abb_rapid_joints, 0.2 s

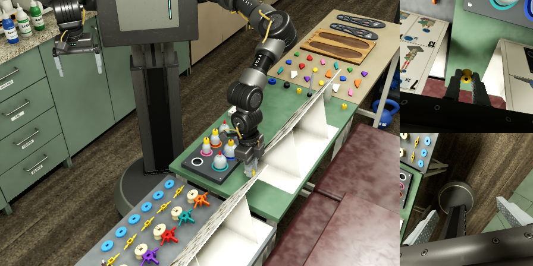R joints 130 37 -106 140 -71 27 -167, 364 -230 382, 0 0 -100, 0 -100 0, 110. L joints 90 24 -122 74 -61 0 11, 611 290 100, 9 10 -99, -75 66 0, 20. Torso joints 809. Base. Camera 1623 23 1125, -77 8 -64, 12 99 -2
T_ROB_R: MoveAbsJ [129.8,37.3,-105.8,140.4,-71.2,26.9,-166.8], vmax, fine, tool0;
T_ROB_R: g_MoveTo 110.0;
T_ROB_L: MoveAbsJ [89.7,24.0,-121.5,74.4,-60.8,0.0,11.2], vmax, fine, tool0;
T_ROB_L: g_MoveTo 19.8;
Set_torso [809.0];
Set_base [0.0,0.0,0.0];

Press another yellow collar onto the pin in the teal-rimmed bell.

T_ROB_L: MoveAbsJ [91.3,24.0,-119.2,81.7,-64.7,-2.1,19.5], vmax, fine, tool0;
T_ROB_L: g_MoveTo 9.8;
Set_base [0.0,0.1,0.0];
